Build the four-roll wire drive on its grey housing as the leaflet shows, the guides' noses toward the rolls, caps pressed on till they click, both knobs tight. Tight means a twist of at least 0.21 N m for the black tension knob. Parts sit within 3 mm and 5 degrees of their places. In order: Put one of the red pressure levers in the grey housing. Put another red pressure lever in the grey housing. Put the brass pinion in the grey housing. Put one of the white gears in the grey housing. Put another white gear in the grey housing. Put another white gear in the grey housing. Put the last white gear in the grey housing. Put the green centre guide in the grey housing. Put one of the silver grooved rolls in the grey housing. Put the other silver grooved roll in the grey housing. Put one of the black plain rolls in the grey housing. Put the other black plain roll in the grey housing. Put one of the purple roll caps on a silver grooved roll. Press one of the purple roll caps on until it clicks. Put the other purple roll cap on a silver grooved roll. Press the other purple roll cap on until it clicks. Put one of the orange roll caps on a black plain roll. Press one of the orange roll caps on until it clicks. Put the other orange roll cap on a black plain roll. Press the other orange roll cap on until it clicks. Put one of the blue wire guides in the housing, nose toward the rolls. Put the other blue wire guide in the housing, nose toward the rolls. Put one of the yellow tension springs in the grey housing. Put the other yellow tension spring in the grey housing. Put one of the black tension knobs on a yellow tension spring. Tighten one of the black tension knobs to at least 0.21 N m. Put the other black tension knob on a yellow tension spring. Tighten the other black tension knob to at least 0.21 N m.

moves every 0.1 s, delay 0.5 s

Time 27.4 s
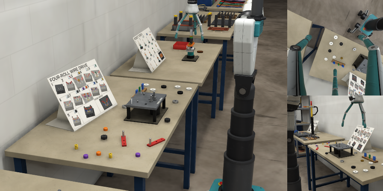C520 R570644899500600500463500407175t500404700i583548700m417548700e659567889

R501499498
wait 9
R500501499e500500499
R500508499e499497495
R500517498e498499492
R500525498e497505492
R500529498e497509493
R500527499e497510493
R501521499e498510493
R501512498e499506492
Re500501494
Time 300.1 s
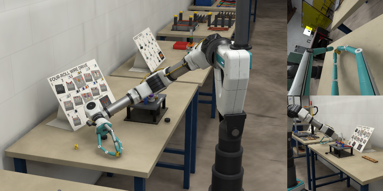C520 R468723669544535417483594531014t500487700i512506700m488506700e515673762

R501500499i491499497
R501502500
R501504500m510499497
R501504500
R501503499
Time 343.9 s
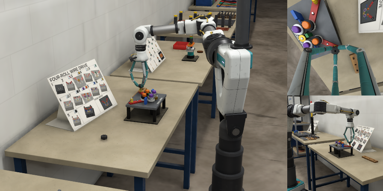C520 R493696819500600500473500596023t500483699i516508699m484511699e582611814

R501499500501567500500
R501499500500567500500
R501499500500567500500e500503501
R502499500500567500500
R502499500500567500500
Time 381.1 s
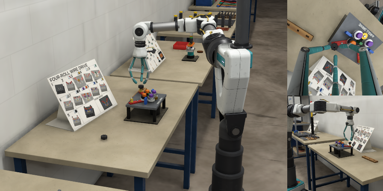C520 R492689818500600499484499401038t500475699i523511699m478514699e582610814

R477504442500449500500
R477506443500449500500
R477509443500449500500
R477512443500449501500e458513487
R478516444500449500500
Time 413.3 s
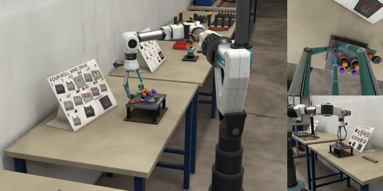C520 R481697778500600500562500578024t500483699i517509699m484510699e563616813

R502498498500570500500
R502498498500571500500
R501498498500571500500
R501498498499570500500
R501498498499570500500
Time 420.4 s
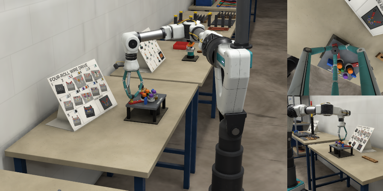C520 R481697779499600500535500594024t500482699i517509699m485509699e563615813

R501498499500564500500
R501498499500561500500
R501498499500550500500
R502498499500537500500
R502498499500528500500t500512496m515489494
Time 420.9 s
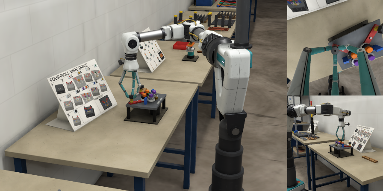C520 R481697779500600500598500521024t500481699i516509699m484509699e563616813

R502498499500525500500t500514496i481494494m516487494
R501498499500524500500t500515495i479493492m518486492
R502498499500524500500t500516495i478492492m519485492
R502498499500524500500
R502498499500523500500
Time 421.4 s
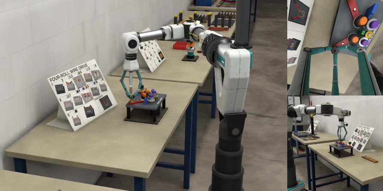C520 R481697779500600500584500445024t500481699i517508699m485510699e563616813

R502498498500518500500
R502498498500513500500i477494492m518483492
R501498498500510500500
R501498498500509500500
R501498499500508500500i476497492m517481492
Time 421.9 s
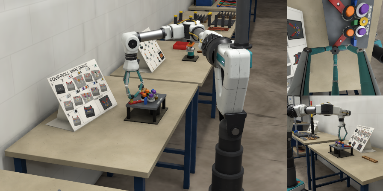C520 R481697779499600500558500418024t500482699i517508699m485510699e563615813

R501498499500508500500
R501498498500508500500m516480492
R501498498500509500500
R501498498500509500500i475498492m516479492
R501498498500509500500
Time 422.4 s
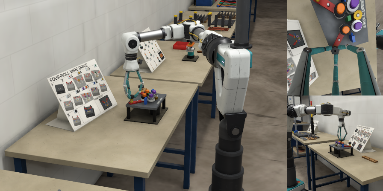C520 R481697779500600500541500409024t500482699i517507699m486512699e563615813

R501498499500508500500
R501498499500508500500i475500492m516479491
R501498499500509500500
R501498498500509500500
R501498499500509500500
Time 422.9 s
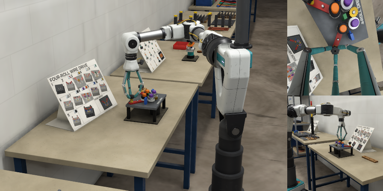C520 R481697779500600500530500404024t500482699i517507699m485511699e563616813

R502498499500509500500
R502498499500509500500i477496492
R501498498500509500500
R501498498500508500500
R501498498500508500500
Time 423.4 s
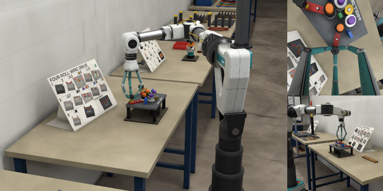C520 R481697779500600500518500402024t500482699i515510699m485510699e563616813

R501498499500500500500
Rm516478491
hold
hold
hold
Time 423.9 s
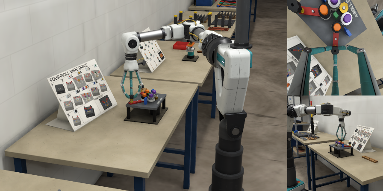C520 R481697779500600500505500400023t500482699i515509699m485510699e563616813

R501499499t500514495i481494493m517485492
Rt500506498i491498497m507491497
Rt500499500i500501500m499500500
Rt500499500i500501500
R501498499t500499500i501501500m498500500
R501496499t500498500i501501500m498500500
R501492499t500496500i503502500m497501500
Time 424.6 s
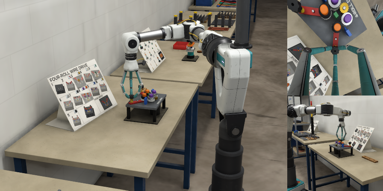C520 R481697779500600499507499400024t500482699i516509699m485510699e563616813

R501487499t500497500
R501478498m498501500
R501468498i501501500
R501458499t500499501
R501454499m499500500
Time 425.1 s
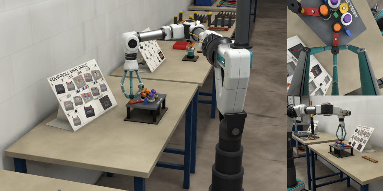C520 R481697779500600499506499400030t500478699i518510699m481511700e563616813

R501458499i501500500
R501466499
R501477499
R501485499
hold
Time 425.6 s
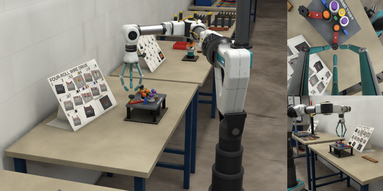C520 R481685779500600500506500400036t500475700i521512699m479512700e564613813

R500496498
hold
hold
R501498499
hold
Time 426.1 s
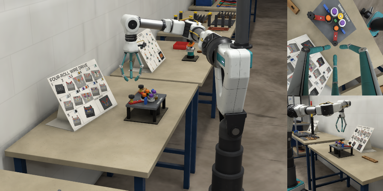C520 R481673779500600499506499400037t500475700i522512699m478512700e562615813

hold
hold
hold
hold
hold
hold
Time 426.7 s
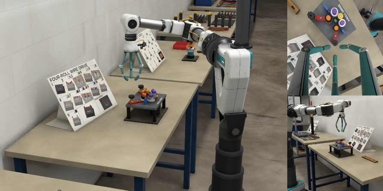C520 R481672779500600499506499400037t500475700i522512699m478512700e562616812

hold
hold
hold
hold
hold
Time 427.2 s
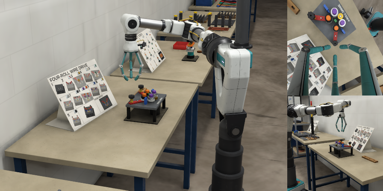C520 R481672779500600499506499400037t500475700i522512699m478512700e562616812

hold
hold
hold
hold
hold
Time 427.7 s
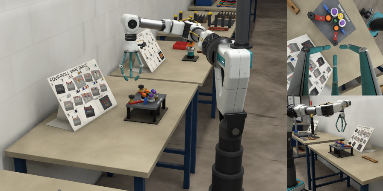C520 R481672779500600499506499400037t500475700i522512699m478512700e562616812

done
